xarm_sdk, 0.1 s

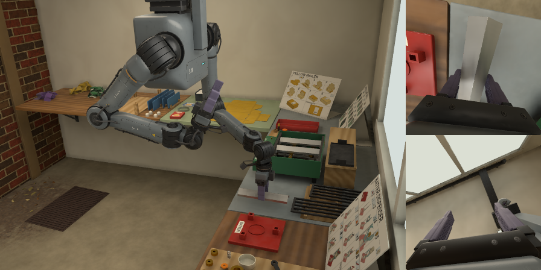R 233 -201 598, 45 2 89, -19 98 7, 94. L 344 54 62, 0 0 -100, 3 100 0, 55. Base. Camera 630 -1357 932, -34 86 -38, 94 35 -5
right.set_servo_cartesian([232.9, -201.0, 598.2, 4.7, 26.2, 12.9])
right.set_gripper_position(850)
left.set_servo_cartesian([343.7, 54.0, 61.7, 179.9, -0.1, 178.4])
left.set_gripper_position(499)
base.move(0.0, 0.0, 0.0)

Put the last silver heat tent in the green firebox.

right.set_servo_cartesian([233.1, -200.9, 598.2, 4.7, 26.2, 12.9])
left.set_servo_cartesian([352.1, 85.2, 93.5, 179.8, -0.3, 178.4])
left.set_gripper_position(417)
base.move(0.1, 0.0, 0.0)
